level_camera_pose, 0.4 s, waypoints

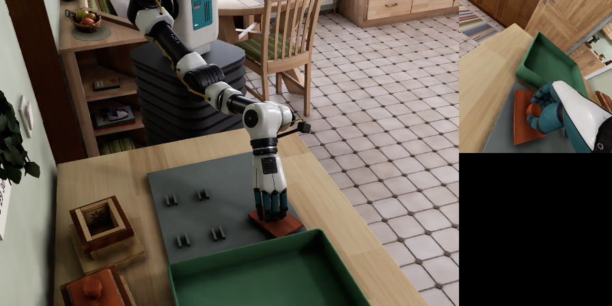R 70 784 911, 0 100 0, 12 0 -99, 25, tips 17 31 124, 23 71 125, 3 72 123, -12 82 122, -27 84 109. Base. Camera 1679, -3 56 83, 100 5 0
R518696478500600500512500401025t500500500i500500500m500500500r500500500l500500500 B500500500

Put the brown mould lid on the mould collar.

R517695478500600500512500401008t499513497i499494499m501494498
